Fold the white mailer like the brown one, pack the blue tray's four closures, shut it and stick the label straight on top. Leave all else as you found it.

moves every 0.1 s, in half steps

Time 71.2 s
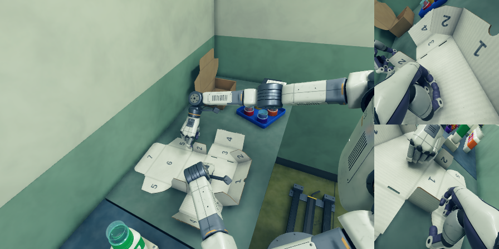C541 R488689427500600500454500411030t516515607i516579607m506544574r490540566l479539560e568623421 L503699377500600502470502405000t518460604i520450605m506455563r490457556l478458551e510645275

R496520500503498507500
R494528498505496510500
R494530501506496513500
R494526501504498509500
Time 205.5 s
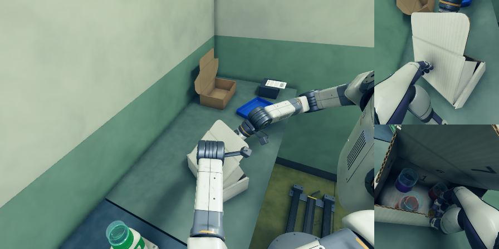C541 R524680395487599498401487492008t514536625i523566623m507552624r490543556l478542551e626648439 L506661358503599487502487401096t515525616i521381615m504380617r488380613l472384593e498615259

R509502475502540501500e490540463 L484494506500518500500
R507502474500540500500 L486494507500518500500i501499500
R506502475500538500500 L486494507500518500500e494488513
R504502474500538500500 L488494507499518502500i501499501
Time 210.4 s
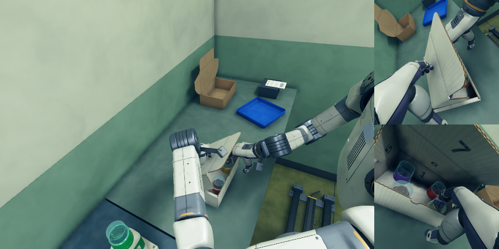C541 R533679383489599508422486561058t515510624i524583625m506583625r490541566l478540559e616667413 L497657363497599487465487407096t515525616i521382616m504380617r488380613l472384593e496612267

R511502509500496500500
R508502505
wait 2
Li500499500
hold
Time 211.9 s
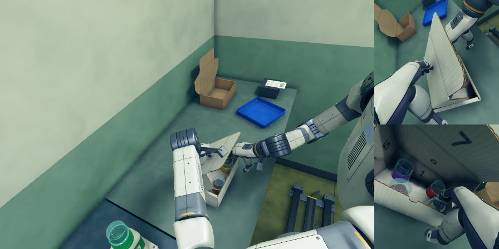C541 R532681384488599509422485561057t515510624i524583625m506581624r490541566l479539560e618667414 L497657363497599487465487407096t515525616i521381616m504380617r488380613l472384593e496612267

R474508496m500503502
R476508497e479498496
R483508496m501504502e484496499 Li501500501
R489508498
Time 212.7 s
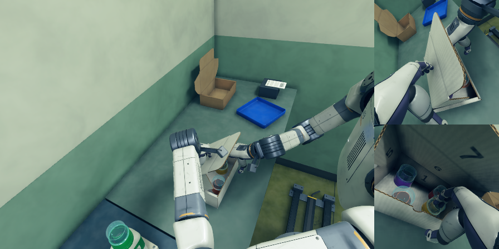C541 R527680382488599508422486561059t515510624i524583625m507586627r490541566l479539560e613667412 L497657363497599487465487407096t515525616i521381617m504380617r488380613l472384593e496612267

R493494462498498499500m500499499
R487496446498494499500m500497499
R484498433500492500500
R483498430500492500500
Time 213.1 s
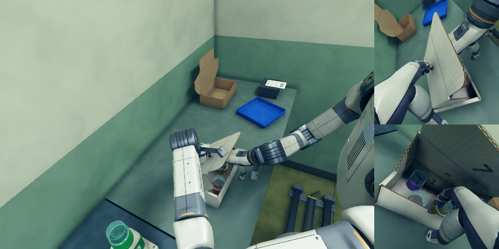C541 R525680372489599507420486559058t515510624i524583625m507584626r490541566l479540560e607668405 L497657363497599487465487407096t515525616i521381616m504380617r488380613l472384593e496612267

R485500438500494500500e468500465 Li500501500
R487502454500496500500
R491502470
R495502482
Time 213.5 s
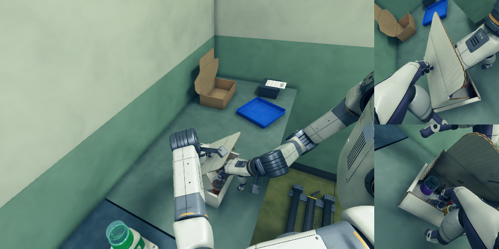C541 R522680361489599507418486556058t515510624i524583625m507584626r490541566l479540560e602668399 L497657363497599487465487407096t515525616i521382616m504380617r488380613l472384593e496612267

R498502492
hold
R500500500
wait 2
R498506499 Li500500501
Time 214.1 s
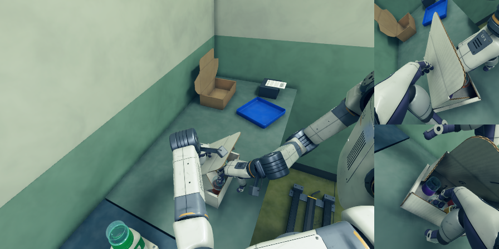C541 R522680360488599507418487556058t515510624i524583625m507584626r490541566l479540560e602668398 L497657363497599487465487407096t515525616i521382616m504380617r488380613l472384593e496612267

R499510497
R499510497
R501510498
R496510502m500499500 Li501500500
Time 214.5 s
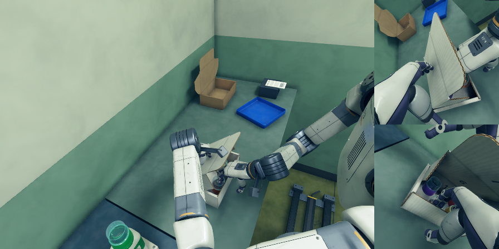C541 R522681360488599507419486556058t515510624i524583625m506584625r490541566l479539560e602668398 L497657363497599487465487407096t515525616i521381617m504380617r488380613l472384593e496612267

R490508505
R482508510 Li501500499
R478508512i500501500
R480508513
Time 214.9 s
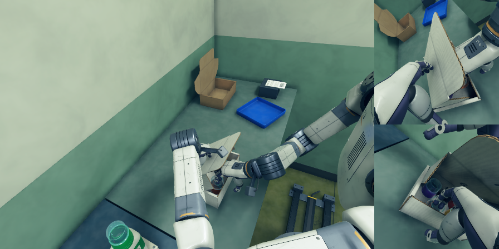C541 R519681361488599508419485556056t515510624i524582625m506581624r490541566l479539560e601668398 L497657363497599487466487407096t515525616i521381616m504380617r488380613l472384593e496612267

R481508511m500504502
R485508509
R490508508m500505502
R495504504
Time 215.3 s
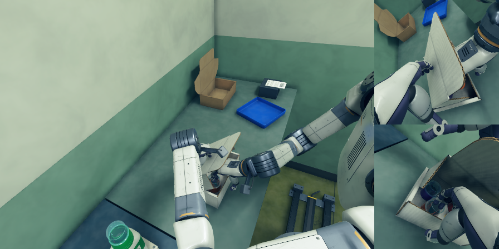C541 R516681363488599507418486556056t515510624i524583625m506580624r490541566l479539560e599667398 L497657363497599487466487407096t515525616i521381616m504380617r488380613l472384593e496612267

R501498503m501507502 Li501500501
R507494500m501506502
R515488498
R532480499500494500500m500498499e508500517
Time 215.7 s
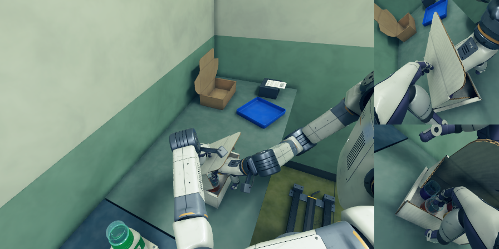C541 R517680363488599507418486556060t515510624i524583625m507587627r490541566l479539560e600667398 L497657363497599487465487407096t515525616i521381616m504380617r488380613l472384593e496612267

R548474500500488500500m499496499e521500530
R564476508500482500500
R575482512500480500500 Li500501500
R570490514500482500500
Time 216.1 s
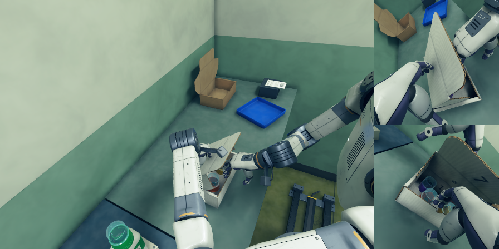C541 R530675364487599506413486547058t515510624i524583625m506584626r490541566l479540560e607668406 L497657363497599487465487407096t515525616i521381616m504380617r488380613l472384593e496612267

R559494512498484499500
R541496510499488497500
R525498506
R512498503500498500500
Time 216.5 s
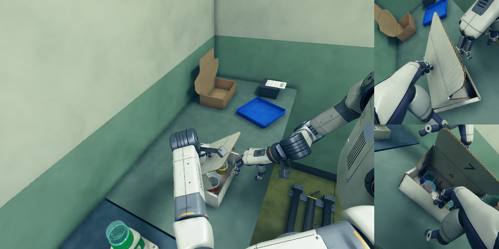C541 R539674366487599504409487539058t515510624i524583625m506583626r490541566l479540560e615667412 L497657363497599487465487407096t515525616i521381616m504380617r488380613l472384593e496612267

R504500500
hold
hold
R504500512500492500500t500494500i500505500m500505499
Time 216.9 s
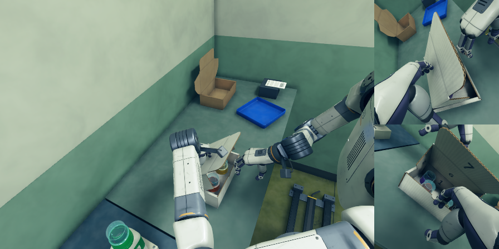C541 R540674366487599504409486539058t515510624i524583625m506583626r490541566l479540560e616667412 L497657363497599487465487407096t515525616i521381616m504380617r488380613l472384593e496612267

R511500528500484500500t500484500i500514500m500516499
R519500545500476500500i500514500m500515500e546468572
R524500558500470500500i500510500e563450590
R529500566500466500500
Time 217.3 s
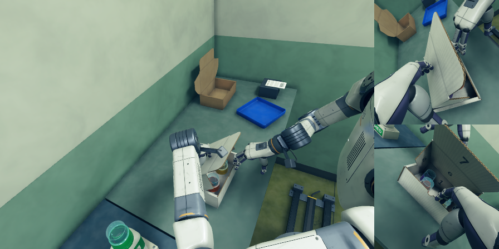C541 R543674375487599503404486523088t515495624i524598625m506599625r490541566l479540560e625661425 L497657363497599487465487407096t515525616i521381616m504380617r488380613l472384593e496612267

R530500569500464500500
R530500569500462500500 L504500498
R530498569500462500500 L507498497
R529498570498462499500 L510500495497500501500
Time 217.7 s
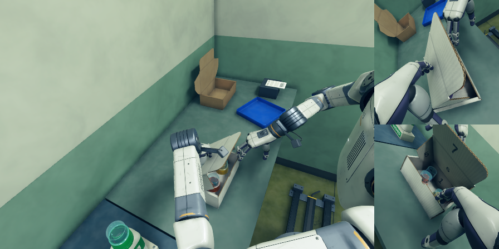C541 R550674389487599499401487496090t515494624i524600625m506599625r490541566l479540560e643643443 L498657363497599487465487407096t515525616i521381616m504380617r488380613l472384593e496612267

R525498573498462499500 L513500491494500501500
R509494582500464500500 L516500489493498503500
R490486591499468502500 L520502487491496504500
R469480594499472502500 L525504487488492504500i501501501
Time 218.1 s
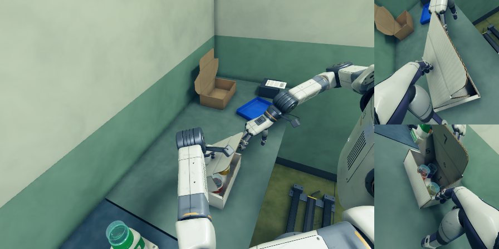C541 R552672406487599496405487471090t515494624i524600625m506599625r490541566l479540560e654622453 L501657361496598482467482407096t515525616i520380616m504380617r488380613l472384593e495611266

R451478592499476502500 L526502488486486503500
R437478581500478500500 L528500489483480504500
R425480569502476501500 L530500491483476504500i502502501
R412484553502476501500 L525500495485478502500i502503501
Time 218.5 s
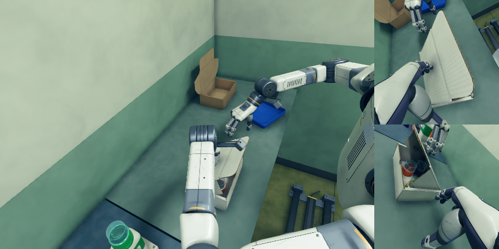C541 R539667423487599494412486455090t515494624i524600625m506599625r490541566l479540560e646620455 L507657358497596472481472406096t515525616i521380616m504380617r488380613l472384593e495609268

R404490539502478501500 L517500496489480502500
R397498520502478501500 L515502495490482501500
R396504503502478501500 L517502496491480499500
R399508483502478501500 L520500498493474500500i501503502e497490512
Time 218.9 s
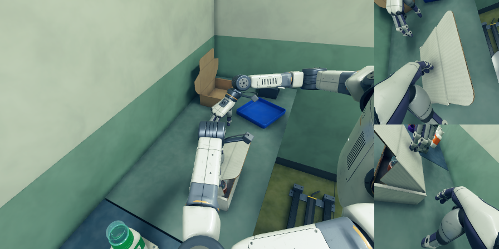C541 R518667429488599492420486441090t515494624i524600625m506599625r490541566l479540560e623627453 L511656357501594465496465406096t515525616i521380615m504380617r488380613l472384593e494608270

R402512468503478502500 L524500499493468500500i501503502
R412518448503478502500e398508463 L525500502496464500500
R424520433502478501500e407504460 L526502504498462499500
R436522421502478501500 L523504508500462500500
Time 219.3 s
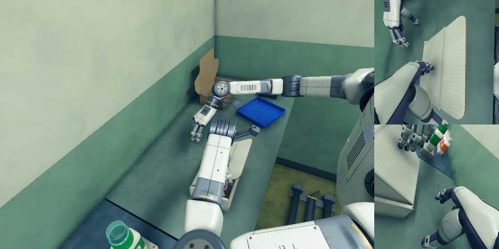C541 R499670418489599492431486429090t515494624i524600625m506599625r490541566l479540560e600629445 L516656357510593464520463409096t515525616i521382617m504380617r488380613l472384593e494607272

R443522414501478503500 L526506512503464499500
R447524412502480504500 L526506514506464502500
R451526417503480502500 L525506516507464504500
R462534433502484501500 L519506515507470504500i499499499
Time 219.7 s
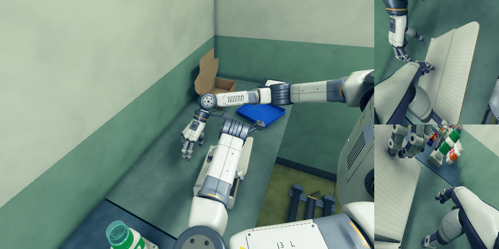C541 R488675400489599491444486418090t515494624i524600625m506599625r490541566l479540560e585632434 L521657360517594472544467417096t514526615i522383617m504380617r488380613l472384593e494609275

R477540454500490500500 L514506511507478504500i499498499
R492538476 L512506510505480503500
R501528491 L513506513507480504500
R502516501 L518508516508476505500t502500500
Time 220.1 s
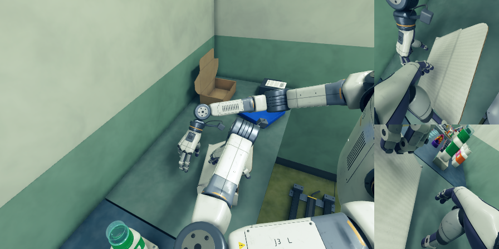C541 R485682394489599491448487416090t515494624i524600625m506599625r490541566l479540560e581634428 L524658363519596479558472423096t514525615i521381616m504380617r488380613l472384593e495612278

L519510519509470508500
R500500500 L519512519510470511500
L517512518510474511500
L513510513508482510500
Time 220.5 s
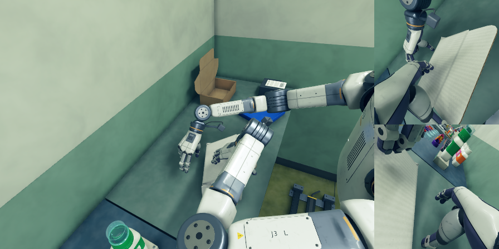C541 R485683394489599491448486416090t515494624i524600625m506599625r490541566l479540560e581635428 L528661367515598489574481435096t515526615i521381616m504380617r488380613l472384593e496615284

L509510508506488509500t502499500
L507506504504494505500
hold
Lt501500500
